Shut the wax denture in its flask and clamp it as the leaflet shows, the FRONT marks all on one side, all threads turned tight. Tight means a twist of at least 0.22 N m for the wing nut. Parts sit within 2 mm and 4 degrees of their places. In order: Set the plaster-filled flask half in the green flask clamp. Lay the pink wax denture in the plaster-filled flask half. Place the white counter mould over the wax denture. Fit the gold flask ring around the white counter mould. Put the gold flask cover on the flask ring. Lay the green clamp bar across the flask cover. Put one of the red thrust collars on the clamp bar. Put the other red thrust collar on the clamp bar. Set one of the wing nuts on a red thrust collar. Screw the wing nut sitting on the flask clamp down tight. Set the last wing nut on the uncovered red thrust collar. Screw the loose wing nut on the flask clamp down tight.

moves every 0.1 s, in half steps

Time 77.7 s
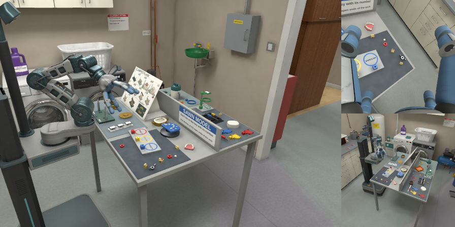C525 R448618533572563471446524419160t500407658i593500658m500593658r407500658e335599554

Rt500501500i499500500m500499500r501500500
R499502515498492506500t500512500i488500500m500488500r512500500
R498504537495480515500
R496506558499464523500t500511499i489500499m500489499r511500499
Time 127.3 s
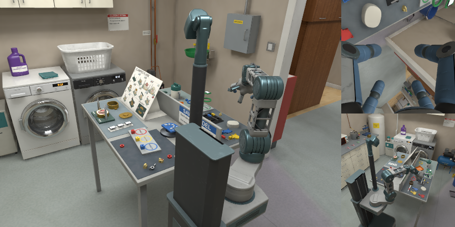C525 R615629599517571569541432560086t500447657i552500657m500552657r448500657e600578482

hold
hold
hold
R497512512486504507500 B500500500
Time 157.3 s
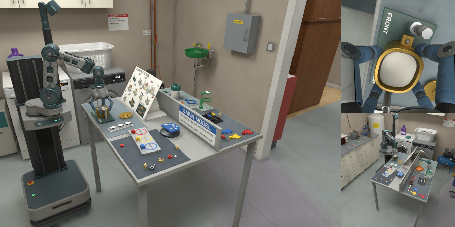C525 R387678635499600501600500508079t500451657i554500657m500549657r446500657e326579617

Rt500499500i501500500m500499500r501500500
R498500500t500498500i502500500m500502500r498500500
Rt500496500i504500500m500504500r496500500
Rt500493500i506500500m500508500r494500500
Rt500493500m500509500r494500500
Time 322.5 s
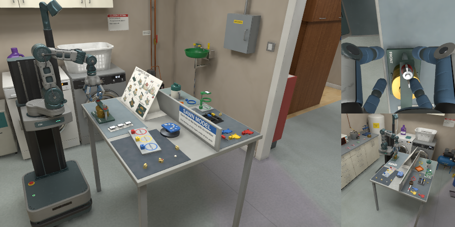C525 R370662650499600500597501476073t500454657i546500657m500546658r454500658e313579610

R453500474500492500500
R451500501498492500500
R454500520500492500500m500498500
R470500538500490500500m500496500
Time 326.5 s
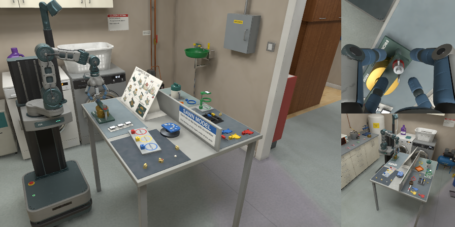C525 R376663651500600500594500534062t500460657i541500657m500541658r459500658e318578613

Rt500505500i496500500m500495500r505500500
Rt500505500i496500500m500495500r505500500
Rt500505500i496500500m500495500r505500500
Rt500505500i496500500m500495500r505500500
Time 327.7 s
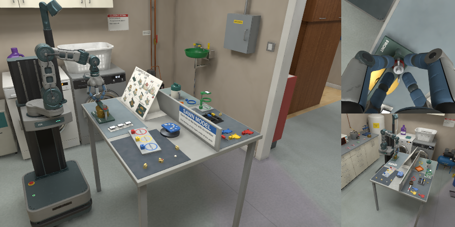C525 R376663651500600500594500534028t500478657i528500657m500524658r476500658e318578613

Rt500505500i496500500m500495500r505500500
Rt500505500i501500500m500495500r505500500
Rt500505500m500495500r505500500
Rt500501500m500495500r505500500
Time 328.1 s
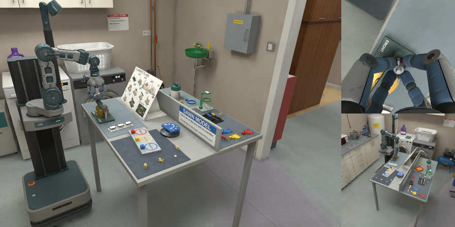C525 R376663651500600500594500534016t500483658i526500657m500519658r482500658e318578613

Rt500499500m500500499r503500500
Rt500506497i493500498m500492496r507500496
Rt500511495i486500495m500486493r513500493
R500500500500506500500m500486493
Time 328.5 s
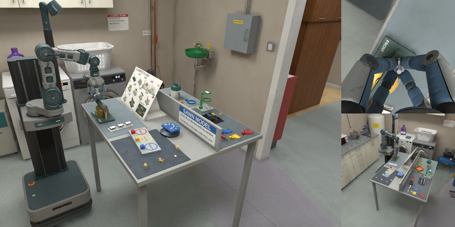C525 R376663650500600500594500533014t500485657i519500655m500517657r485500657e318578613

R500500500500534500500i491500496m500486493r512500493
R500500502500566500500i495500498r511500494
R500498502500582500500
R500498500500584500500t500510495i494500497m500485492r513500493
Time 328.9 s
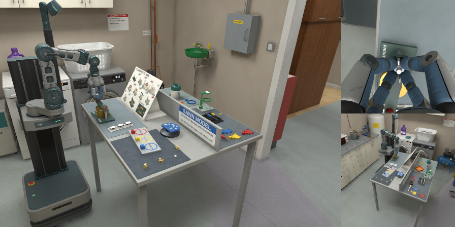C525 R376663651500600500600500495014t500485657i519500655m500517657r485500657e318578613

R500500500500584500500t500511494i492500496m500483491r514500492
R502498500500586500500t500512493i490500495m500481490r516500491
R502498500500586500500
R502498499500580500500t500512494
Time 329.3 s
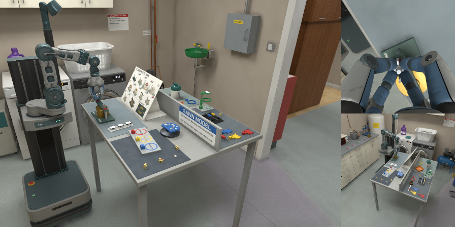C525 R376663651500600500574500433013t500485657i518500654m500517657r485500657e317578615

R502498499500552500500i491500496m500482490
hold
R500498498
hold
hold
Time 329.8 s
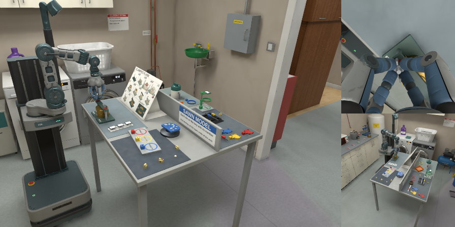C525 R376663651500600500563500422013t500485657i517500654m500517657r485500657e317578616

R500498498500544500500
R500498498500580500500
R500498498500562500500
hold
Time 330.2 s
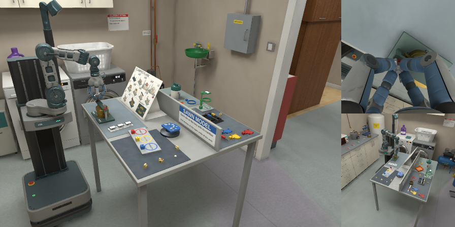C525 R376663651500600500534501406013t500484657i517500654m500517657r485500657e316578617

R500498498498506500500i494500497m499482491
hold
R500498498500502500500m499482491
Rm499482490r516499491
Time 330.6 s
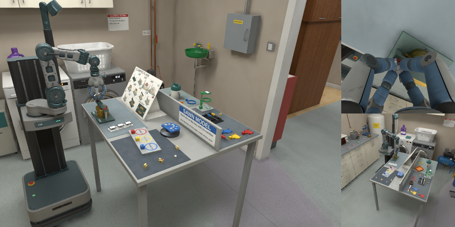C525 R376663651500600500530500404013t500484657i517500654m500517657r485500657e316578617

Rm499482490r516499491
Ri494499497m498482490r516499491
R500498498500520500500i494499497m498482490r516499491
R500498498500554500500i494499497m498482490r516499491e499500498
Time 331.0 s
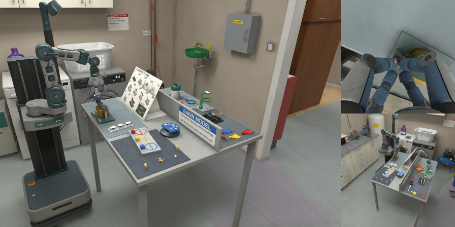C525 R376663651500600500520500402013t500484657i517500654m500517657r485500657e316578617

R500498498500560500500i494499497m498482490r516499491
R499498498500534500500i494499497m498482490r516499491
R499500498500512500500i494499497m498482490r517499491
Ri494499497m498482490r516499491
Rt499513493i494499497m497482490r516499491
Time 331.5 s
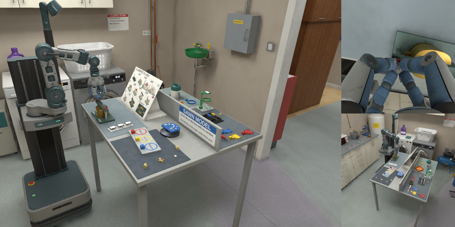C525 R376663651500600501500501400014t500484657i517500654m500517657r485500657e316579617

Rt500510495i496499498m498486493r513499493
Rt500503499i499500500m499495498r504500498
Rt500499500i501500500m500501500r499500500
Rt500497500i503500500m500503500r497500500
Rt500495500i505500500m500505500r495500500
Rt500488500i513500502m500512500r489500500
Rt500488500i511500503m500512500r491500500
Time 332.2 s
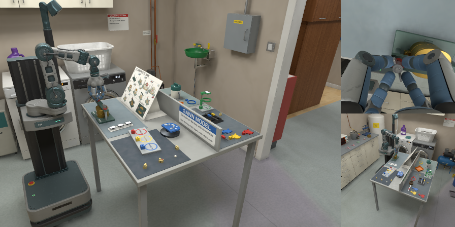C525 R376663650500600500499500400031t500475658i525500655m500524658r477500657e316579617

Rt500491499i505500502m500510499
R500496500t500499500m500503500
R500478500t500502500i498500501m500499500
R502458500499500498500t500494500i508500500m500506500r491500500
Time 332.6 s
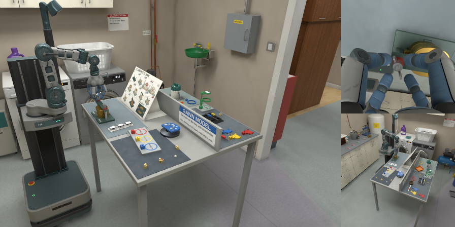C525 R376662650500600500498500400040t500471658i528500657m500530657r473500657e315579616

R513446499500496490500t500481500i520500501m500518500r479500500
R528442496503492478500t500471500i531500500m500529500r469500500
R550444489504488458500t500477500
R565450486504484441500
